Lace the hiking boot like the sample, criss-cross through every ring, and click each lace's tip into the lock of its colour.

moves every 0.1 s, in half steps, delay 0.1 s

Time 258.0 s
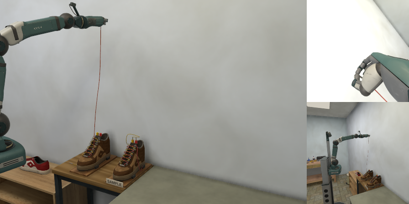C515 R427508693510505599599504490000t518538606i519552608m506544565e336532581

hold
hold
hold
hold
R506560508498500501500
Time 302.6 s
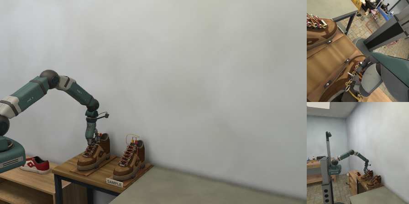C515 R411687698515590541463544418004t518533607i518561608m506543574e370579638

R520520504494504505500
R508526507
R502524510500500500500
R501514506
R501506502
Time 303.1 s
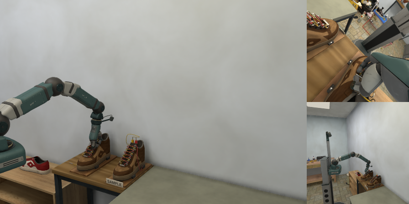C515 R415692699513592537460539417004t518533607i518561608m506543574e374588641

R500500500
hold
hold
Rm500501501
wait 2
Rt500504499i501495500
hold
Rt500504500i501495500
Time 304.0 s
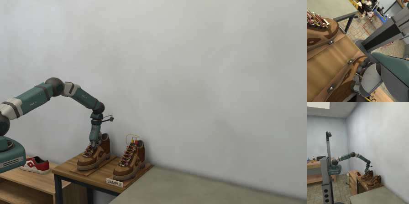C515 R415692699513592537460539417004t518533607i518560608m506544574e374589641

Ri500495500
Ri500495500
Rt499502500i500495500
Rt500502500i501495499
Rt500501499i501498499
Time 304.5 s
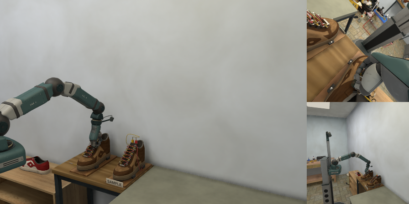C515 R415692699513592537460539417000t518537607i519553608m506544574e374589641

Rt500504497i501496497m500500497
Rt500505497
Ri500496498m500500497
Rm500500497
Rm500500497
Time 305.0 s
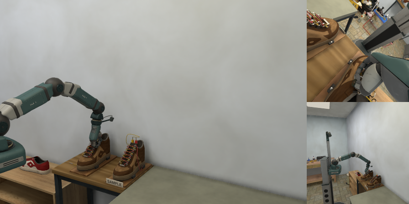C515 R415693699513592537460539417000t517538606i519551608m506544572e374589641

Rm500500497
hold
R509498496m500500497
R525496487500504500500
R537482479505502498500
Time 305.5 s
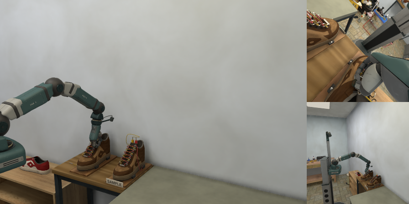C515 R416692699513592537460539417000t517538606i519551608m506544568e374589641

R538460472518494492500m500500498
R530434469530480484500
R518410468539466474500
R512398468542456466500
R510396469541454460500
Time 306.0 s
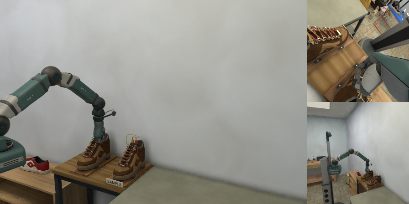C515 R424679693517581557476559423000t517538606i519551608m507544565e373569629

R509398472537456455500
R511398475531458451500
R511396480526460446500
R508392490525462443500
R506388499523466439500
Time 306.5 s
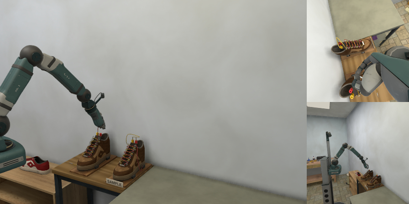C515 R427649687515550585535578448000t517538606i519551608m507544565e360545607

R504384509520468438500
R503382516517470435500
R502382519516474434500
R502378519516478434500
R502372519516484434500
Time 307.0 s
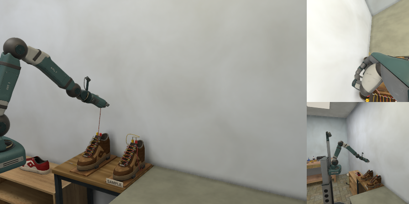C515 R428617689510526596585547478000t517538606i519551608m507544565e349537595

R501364517515490445500
R499360513511494462500
R499356507508498479500
R499356503508500488500
R500358500507500492500
